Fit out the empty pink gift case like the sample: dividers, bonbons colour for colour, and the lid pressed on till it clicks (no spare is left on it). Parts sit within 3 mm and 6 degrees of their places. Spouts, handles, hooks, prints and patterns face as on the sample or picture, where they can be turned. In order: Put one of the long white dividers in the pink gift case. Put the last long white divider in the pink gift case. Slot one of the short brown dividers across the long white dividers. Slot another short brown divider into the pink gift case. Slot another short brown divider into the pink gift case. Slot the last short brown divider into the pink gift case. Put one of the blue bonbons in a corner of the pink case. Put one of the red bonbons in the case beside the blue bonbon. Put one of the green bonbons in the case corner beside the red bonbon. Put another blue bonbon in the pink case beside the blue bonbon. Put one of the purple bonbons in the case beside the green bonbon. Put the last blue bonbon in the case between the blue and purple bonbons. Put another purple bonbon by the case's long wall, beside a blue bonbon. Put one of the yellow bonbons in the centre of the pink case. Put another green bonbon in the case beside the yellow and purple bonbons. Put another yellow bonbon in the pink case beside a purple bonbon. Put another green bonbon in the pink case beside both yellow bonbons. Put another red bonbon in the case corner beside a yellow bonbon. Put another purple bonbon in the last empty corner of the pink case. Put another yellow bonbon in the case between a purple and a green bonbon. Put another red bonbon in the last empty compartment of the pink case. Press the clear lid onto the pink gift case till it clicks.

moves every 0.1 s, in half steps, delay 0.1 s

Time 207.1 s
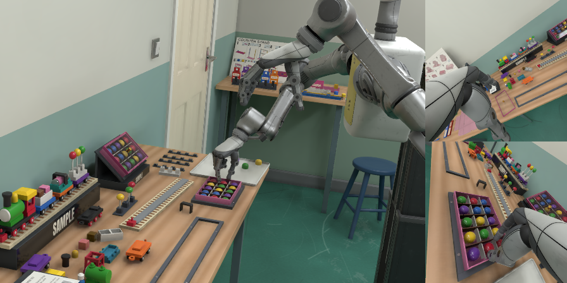C516 R526691782500600500415500447014t515530634i516572636m507549570r489545562e598602857 L540575589501600500599500488104t509510633i525388635m506387635r489387631e627582559

R503492500
R503480500i500499500
R498476486t501504500i501493499m499499510r500498509
R492484462t501506500i501492499
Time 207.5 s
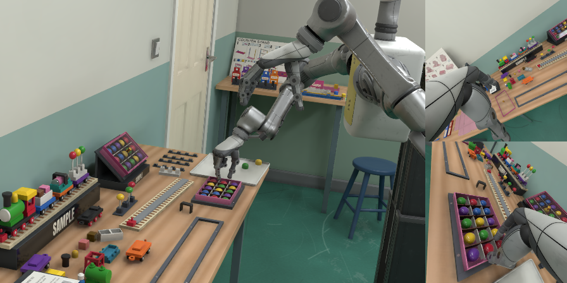C516 R526688782500600500415500447017t515527634i516572636m507548570r489545562e597601858 L540575589501600500599499488104t509510633i525388635m506387635r489387631e627582559

R485492439i501493500
R480496417t501504500i501495500e442532460
R478496406t501504500i501495500m500500501r500500501
R477496404t501504500i501494500
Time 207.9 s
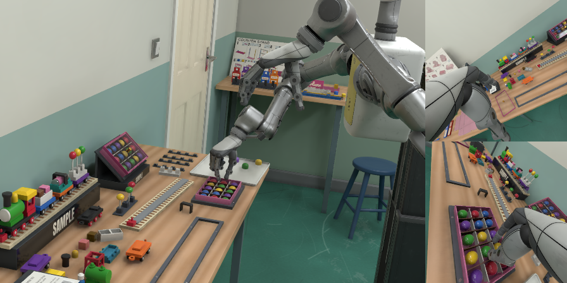C516 R522687767500600500415500447006t516533634i517563636m506547580r489543571e586608849 L540575589501600500599499488104t509510633i525388635m506387635r489387631e627582559

R478496409t501504500i500495500
R481498419t501504500i500494500
R488502439500500500500t501504500
R494512468t501504500
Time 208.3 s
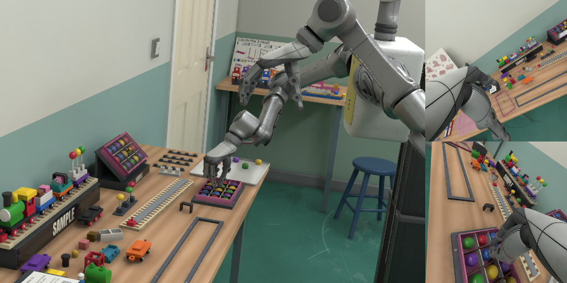C516 R517686747500600500415500447000t517538634i518557636m507547580r489543571e576615838 L540575589501600500599499488104t509510633i525388635m506387635r489387631e627582559

R500514487t501504500
Rt501504500
R503500503t501505500
Rt500502499i500498499
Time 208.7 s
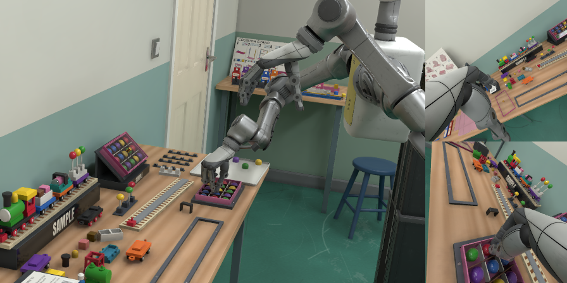C516 R517689744500600500415500447000t517542635i518556636m507547580r489543571e576617836 L540575589501600500599500488104t509510633i525388635m506387635r489387631e627582559

R501500502t500504498i501494498m500500498r500500498
R501504502t500504498m500500496r500500497e495496497
R503510503r500500497
R503514503m500500497r500500497
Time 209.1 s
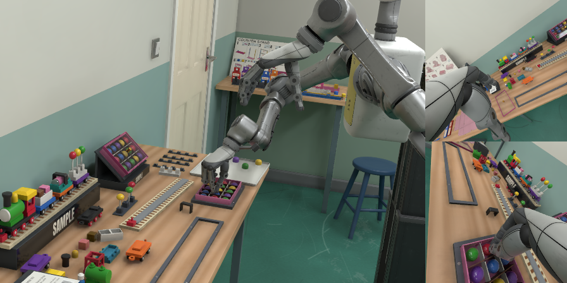C516 R517690744500600500415500447000t517542634i518555635m507547577r489543569e575617836 L540575589501600500599500488104t509510633i525388635m506387635r489387631e627581559

R504512502m500500497r500501497
R501506502
R500502500
R500500500t500508498i501493498m500500498r500501499
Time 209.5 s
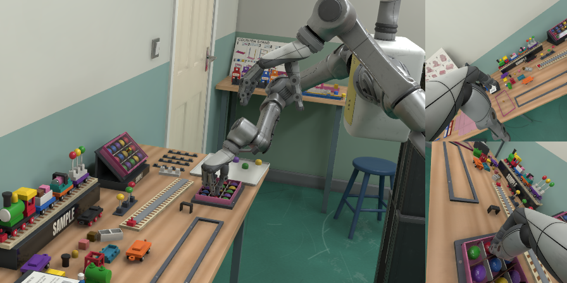C516 R517692745500600500415500447000t517542634i518555635m507547574r489544566e576618835 L540575589500600500599500488104t509510633i525388635m506387635r489387631e627582559

R500500500m500500497r500501498
R500498500r500501497
R501494502m500500498
R501484502t501508498
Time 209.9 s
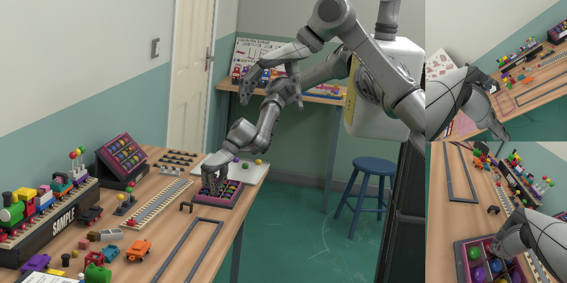C516 R516692744500600500415500447000t517542634i518554635m507547571r489546563e576618835 L540575589501600500599499488104t509510633i525388635m506387635r489387631e627581559

R498472501t501508498m500501499r500500499
R484472506t501508498
R461482512501500502500t501508498i501494498
R455496515t501507498m500500501r500500501
